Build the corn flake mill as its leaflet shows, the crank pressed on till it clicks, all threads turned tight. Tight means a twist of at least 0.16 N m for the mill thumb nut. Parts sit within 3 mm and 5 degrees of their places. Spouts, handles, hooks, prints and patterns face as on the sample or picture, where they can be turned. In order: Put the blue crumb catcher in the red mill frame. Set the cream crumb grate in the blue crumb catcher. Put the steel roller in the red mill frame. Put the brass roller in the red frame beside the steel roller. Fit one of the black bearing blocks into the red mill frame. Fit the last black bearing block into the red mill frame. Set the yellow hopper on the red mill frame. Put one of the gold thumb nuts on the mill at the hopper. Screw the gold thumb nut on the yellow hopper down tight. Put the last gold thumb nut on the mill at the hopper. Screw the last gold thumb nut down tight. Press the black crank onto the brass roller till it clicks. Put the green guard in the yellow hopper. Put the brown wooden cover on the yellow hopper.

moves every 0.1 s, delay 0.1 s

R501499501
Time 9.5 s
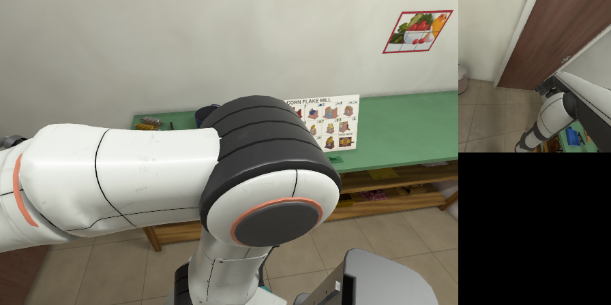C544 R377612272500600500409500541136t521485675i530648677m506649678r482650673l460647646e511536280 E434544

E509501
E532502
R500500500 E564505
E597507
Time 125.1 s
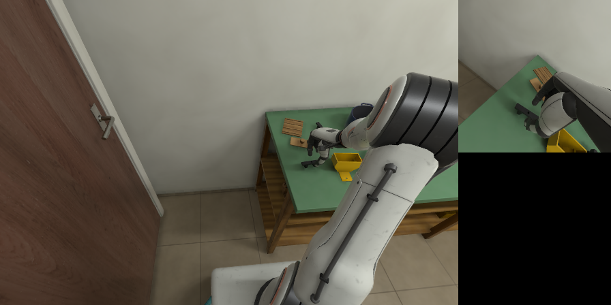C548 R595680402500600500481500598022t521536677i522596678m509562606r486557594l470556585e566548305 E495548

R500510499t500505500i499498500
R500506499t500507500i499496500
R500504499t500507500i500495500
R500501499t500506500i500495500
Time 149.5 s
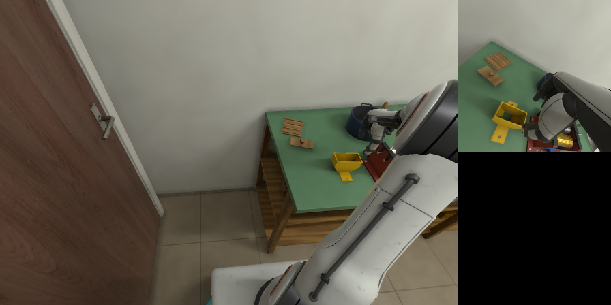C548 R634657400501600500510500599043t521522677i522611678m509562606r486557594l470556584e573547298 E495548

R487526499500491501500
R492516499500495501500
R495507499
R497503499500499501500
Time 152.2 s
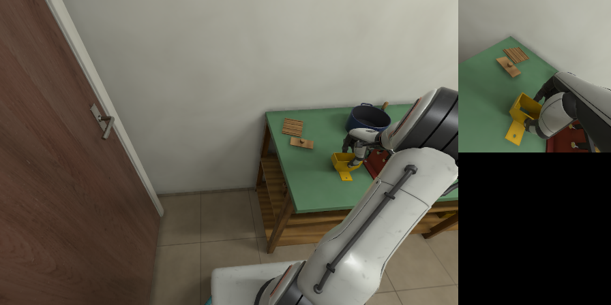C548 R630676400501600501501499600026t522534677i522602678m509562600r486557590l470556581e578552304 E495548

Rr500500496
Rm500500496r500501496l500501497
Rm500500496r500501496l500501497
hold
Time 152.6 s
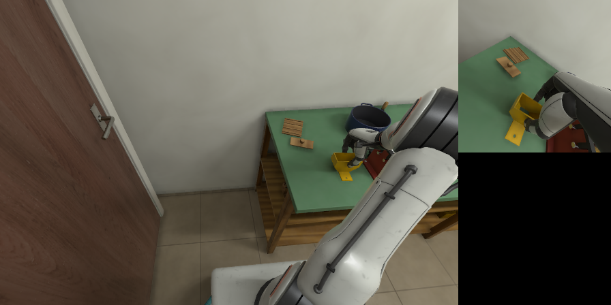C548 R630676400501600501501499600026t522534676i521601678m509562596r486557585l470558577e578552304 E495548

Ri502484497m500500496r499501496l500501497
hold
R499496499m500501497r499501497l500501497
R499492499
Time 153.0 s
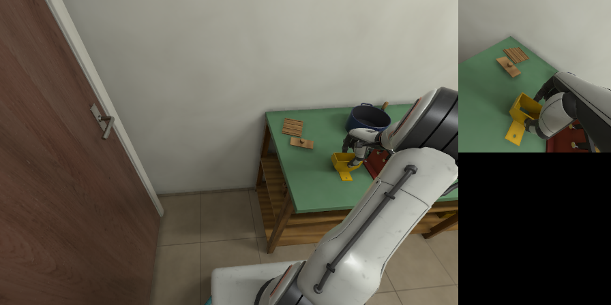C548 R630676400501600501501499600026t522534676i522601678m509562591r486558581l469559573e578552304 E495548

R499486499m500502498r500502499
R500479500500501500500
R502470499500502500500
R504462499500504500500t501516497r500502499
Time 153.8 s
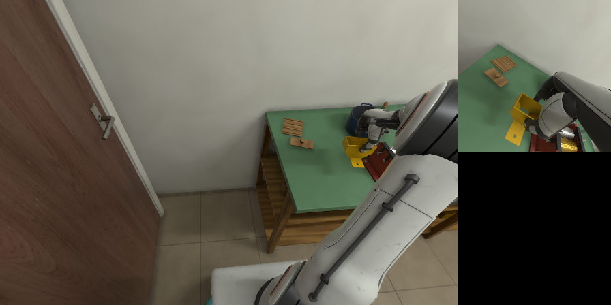C548 R633650400501600501512499599027t522534677i522601678m509564589r486561579l469559572e571545297 E495548

R516452498500514500500
R517458498499516500500
R519467499499517500500
R519476499500517500500
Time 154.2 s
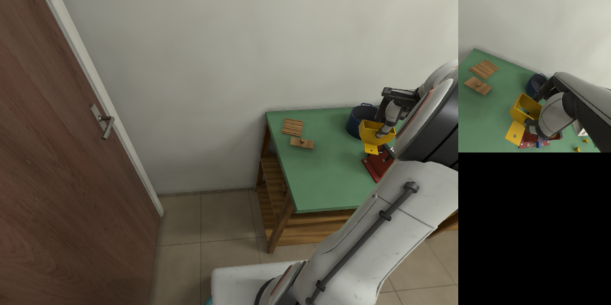C548 R641631399500600501534499594027t522534677i522601678m509564589r486561579l469559572e567542292 E495548

R520487498500518499500
R520493498500518499500
R520498499500518499500
R520499499499518499500
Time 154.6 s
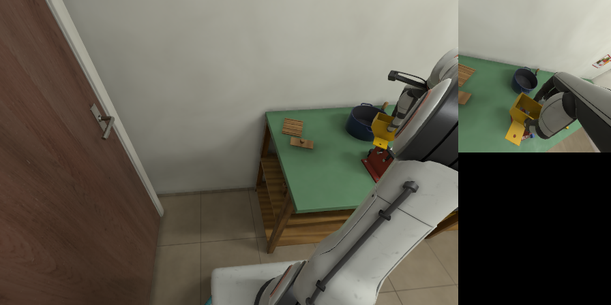C548 R650625399500600501558499581027t522534677i522601678m509564589r486561579l469559572e567542292 E495548

R520500499499518499500
R520500499500518499500
R520501499500518499500
R519502499499518499500
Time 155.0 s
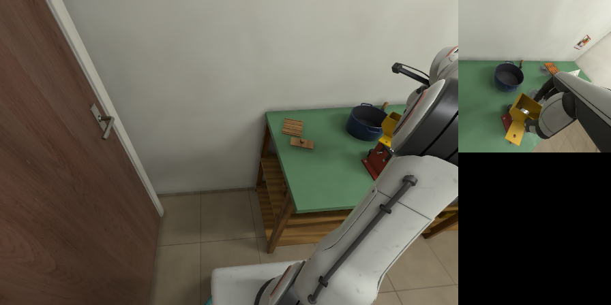C548 R659625399500600501578499562027t522534677i522601678m509564589r486561579l469559572e569544296 E495548

R519504499499518499500
R520507499500518499500
R520509498500518499500
R520510498499518499500
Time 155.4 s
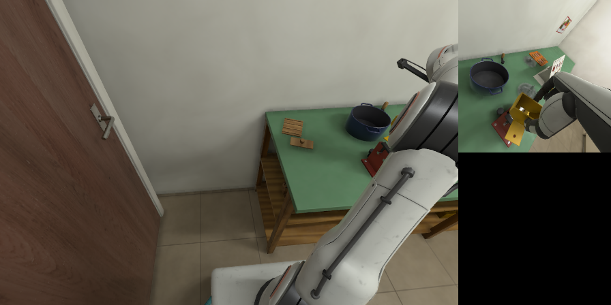C548 R670628398500600502594499535027t522534677i522601678m509564589r486561579l469559572e574549302 E495548

R518511499499517499500
R516513499499515499500
R512514499499512499500
R508513499499508500500
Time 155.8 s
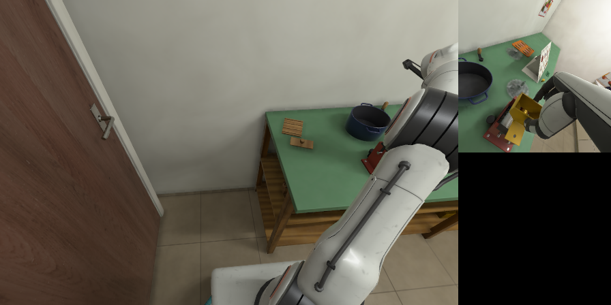C548 R677632398501600501599499515027t522534677i522601678m509564589r486561579l469559572e578554308 E495548

R503510499
R500507499500501499500
hold
R498500499
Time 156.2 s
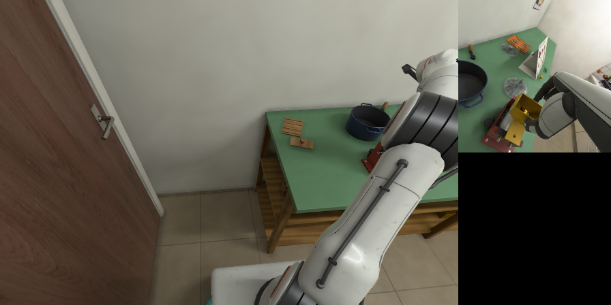C548 R678637398501600501600499509027t522534677i522601678m509564589r486561579l469559572e580558310 E495548

hold
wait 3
R499499499
hold
R499499499
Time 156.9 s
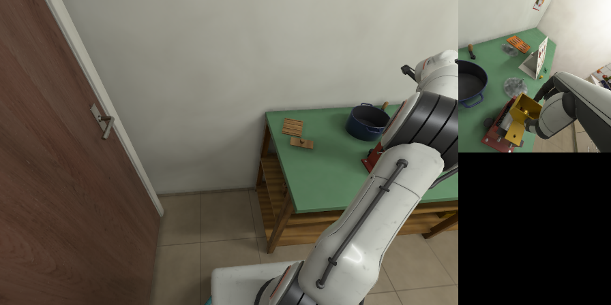C548 R678637398501600500600499509027t522534677i522601678m509564589r486561579l469559572e580558310 E495548

R499500499499500500500
R499502499
R499503499
R499503499
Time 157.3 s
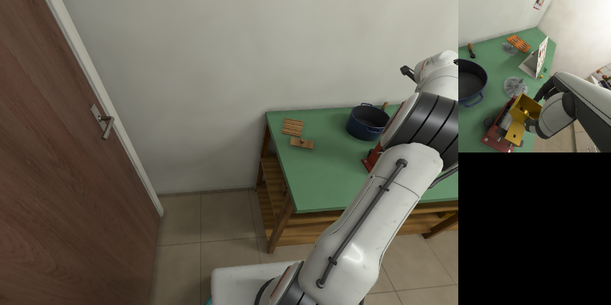C548 R678638398501600499600499509027t522534677i522601678m509564589r486561579l469559572e580558311 E495548

R499503499
R499503499
R499503499
R499504499
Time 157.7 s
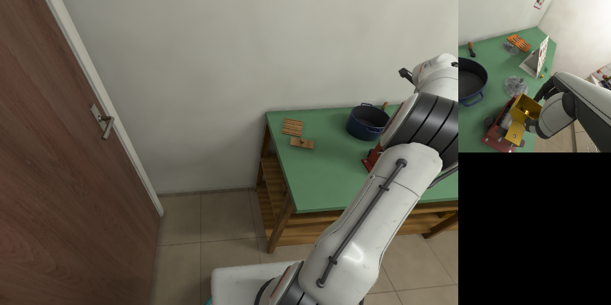C548 R678640398501600499600499509027t522534677i522601678m509564589r486561579l469559572e580559311 E495548

R499504499
R499503499
R499503499
R499503499
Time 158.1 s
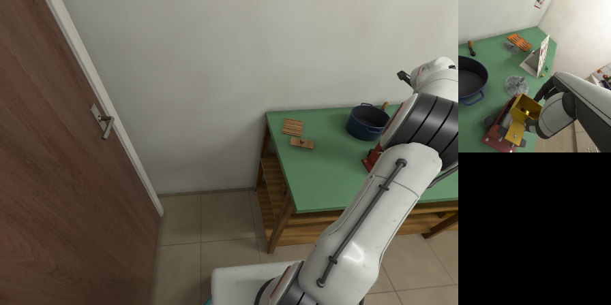C548 R679643398501600499600499509027t522534677i522601678m509564589r486561579l469559572e581559312 E495548

hold
R499500498
hold
hold
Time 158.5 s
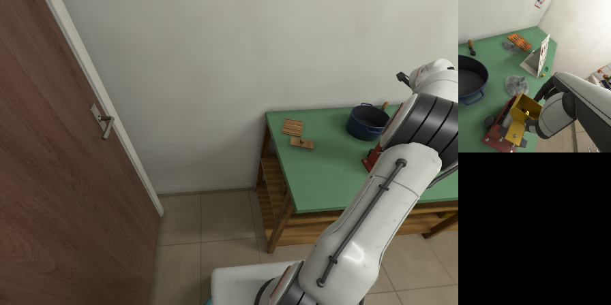C548 R679643398501600499600499509027t522534677i522601678m509564589r486561579l469559572e581559312 E495548

hold
Rt501508499i501491499
Rt499500500i500499500
Rt500499500i500501500
Rt500499500i500502500
R498500499t500498500i500502500
Rt500497500i500502500
Rt500491500i500508500m500498506r500498505l501498505
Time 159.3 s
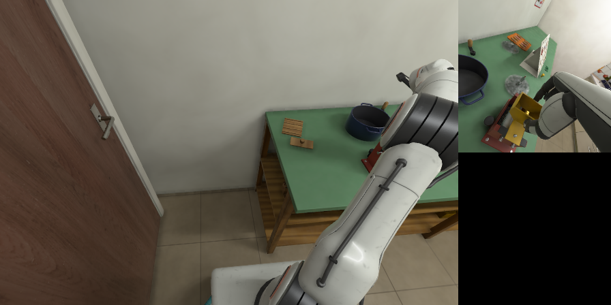C548 R678644398501600499600499509031t522532677i522604678m509564589r486561579l469559572e581559312 E495548

Ri500506500m500497510l500498504
Ri500503500m500497511r500497509l501497508
Rm500500509r500499506l500499504
Rm500501506r499500505
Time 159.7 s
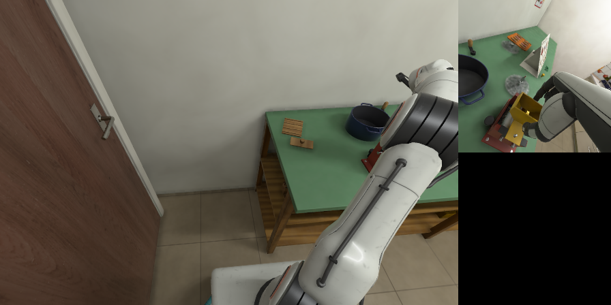C548 R678644398501600499600499509041t521524677i521610678m509561598r486559585l469557577e581559312 E495548

Rm500501504r500500503l500500502
Rr500500503
Rr500500503l501500502
Rr500499502l501500502
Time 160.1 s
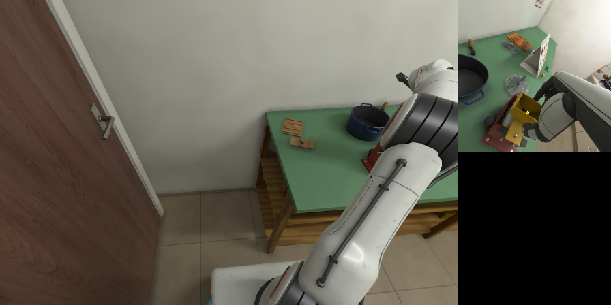C548 R678644398501600499600499509041t522523677i522610678m509562605r486558592l469556581e581559312 E495548

R499498499r500499502l501500502
R499496499l500500502
R499492499
R499485499
R499480499
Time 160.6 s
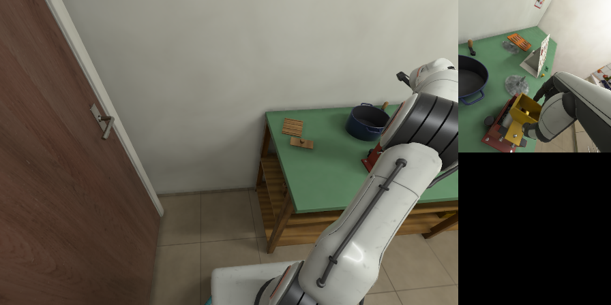C548 R678642398501600499600499509041t522523677i522610678m509562605r486557594l469556584e580559311 E495548

R499477499l501499501
R499480499
R499485499
R499491499
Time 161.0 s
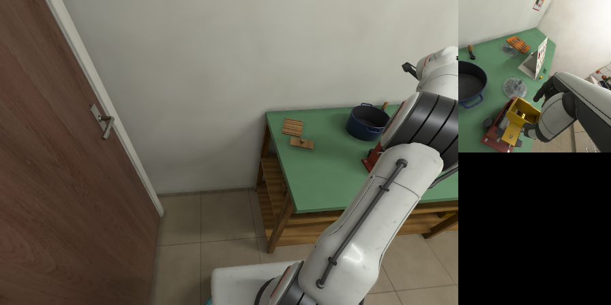C548 R678634398501600500600499509041t522523677i522610678m509562605r486557594l470555585e580558311 E495548

hold
hold
hold
hold
B500498500
